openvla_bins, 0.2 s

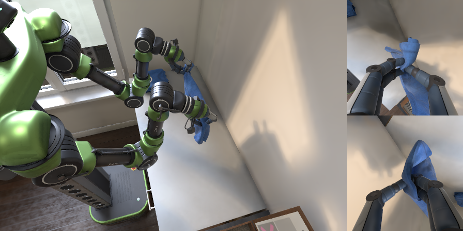R 130 25 743, 47 38 79, -86 2 50, 0, tips 0 -5 141, 12 6 144, -12 7 144. L 53 -213 902, 47 38 80, 86 0 -51, 0, tips 0 7 142, 12 -8 145, -12 -7 144. Base. Camera 1925, 1 -56 -83

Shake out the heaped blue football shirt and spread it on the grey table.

128 126 126 128 129 128 0 128 128 128 128 128 128 128 128 128 128 127 126 129 128 128 0 128 128 128 128 128 128 128 128 128 128 128 128
